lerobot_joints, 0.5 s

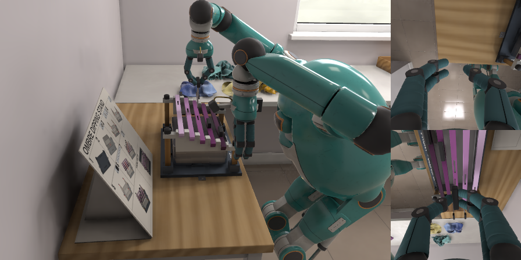R joints 148 47 -80 88 -62 110 -105, 459 -53 270, 0 -19 -98, 100 0 0, 6, tips 0 -13 145, 12 11 147, -12 11 147. L joints 136 107 -78 115 -63 108 -48, 388 368 229, 0 0 -100, 1 -100 0, 27, tips 0 23 146, 12 -22 147, -12 -21 146. Torso joints 356. Base. Camera 562 1111 648, -8 -89 -44, -100 7 3
{"right_j1.pos": 147.8, "right_j2.pos": 46.8, "right_j3.pos": -80.5, "right_j4.pos": 87.5, "right_j5.pos": -61.7, "right_j6.pos": 109.6, "right_j7.pos": -105.5, "right_grip.pos": 5, "right_thumb_x.pos": 0.0, "right_thumb_y.pos": -12.9, "right_thumb_z.pos": 145.2, "right_index_x.pos": 11.5, "right_index_y.pos": 10.6, "right_index_z.pos": 146.7, "right_middle_x.pos": -11.5, "right_middle_y.pos": 10.7, "right_middle_z.pos": 146.6, "left_j1.pos": 136.5, "left_j2.pos": 107.5, "left_j3.pos": -77.8, "left_j4.pos": 115.4, "left_j5.pos": -63.1, "left_j6.pos": 107.9, "left_j7.pos": -47.7, "left_grip.pos": 21, "left_thumb_x.pos": 0.0, "left_thumb_y.pos": 22.6, "left_thumb_z.pos": 145.6, "left_index_x.pos": 11.5, "left_index_y.pos": -21.6, "left_index_z.pos": 146.8, "left_middle_x.pos": -11.5, "left_middle_y.pos": -21.3, "left_middle_z.pos": 146.5, "t1.pos": 355.5, "forward.pos": 0.0, "left.pos": 0.0, "turn_left.pos": 0.0}

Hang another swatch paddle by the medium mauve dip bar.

{"right_j1.pos": 146.6, "right_j2.pos": 46.2, "right_j3.pos": -80.7, "right_j4.pos": 88.4, "right_j5.pos": -62.7, "right_j6.pos": 108.2, "right_j7.pos": -104.8, "right_grip.pos": 0, "right_thumb_x.pos": 0.0, "right_thumb_y.pos": 3.6, "right_thumb_z.pos": 137.5, "right_index_x.pos": 11.5, "right_index_y.pos": -2.1, "right_index_z.pos": 141.0, "right_middle_x.pos": -11.5, "right_middle_y.pos": -1.9, "right_middle_z.pos": 140.9, "left_j1.pos": 136.5, "left_j2.pos": 107.5, "left_j3.pos": -77.8, "left_j4.pos": 115.4, "left_j5.pos": -63.0, "left_j6.pos": 107.9, "left_j7.pos": -47.7, "left_grip.pos": 22, "left_thumb_x.pos": 0.0, "left_thumb_y.pos": 22.6, "left_thumb_z.pos": 145.7, "left_index_x.pos": 11.5, "left_index_y.pos": -21.9, "left_index_z.pos": 146.3, "left_middle_x.pos": -11.5, "left_middle_y.pos": -21.4, "left_middle_z.pos": 146.0, "t1.pos": 355.5, "forward.pos": 0.2, "left.pos": 0.0, "turn_left.pos": 0.0}
